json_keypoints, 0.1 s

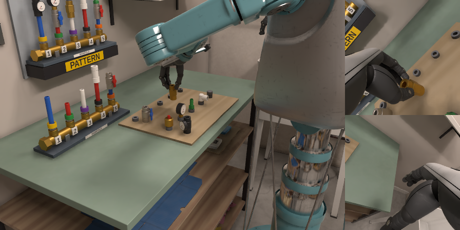R 378 -293 261, 0 0 -100, 100 0 0, 96, tips 15 -12 123, 21 106 124, 4 106 125. L 491 164 110, 0 0 -100, -97 -26 0, 17, tips 16 -30 124, 21 -62 125, 4 -62 126. Base. Camera -410 901 529, 70 -57 -42, -64 -77 -1
{"right": {"points": [378.1, -292.9, 380.9, 320.1, -292.9, 260.9, 436.1, -292.8, 260.9], "thumb": [15.0, -12.0, 123.1], "index": [21.2, 105.6, 124.3], "middle": [4.0, 106.3, 125.3]}, "left": {"points": [490.5, 164.1, 229.9, 473.0, 159.0, 109.9, 508.6, 168.6, 110.0], "thumb": [15.5, -30.2, 124.3], "index": [21.1, -62.5, 124.6], "middle": [3.9, -61.6, 125.9]}, "base": [0.0, 0.0, 0.000]}

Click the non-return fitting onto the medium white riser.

{"right": {"points": [377.9, -292.5, 380.9, 319.9, -292.6, 260.9, 435.9, -292.5, 260.9]}, "left": {"points": [502.3, 214.7, 265.9, 491.0, 211.4, 146.0, 512.2, 216.5, 145.9], "thumb": [16.5, -44.3, 120.3], "index": [20.1, -54.5, 122.6], "middle": [3.9, -53.6, 122.9]}, "base": [-0.2, -0.1, 0.000]}
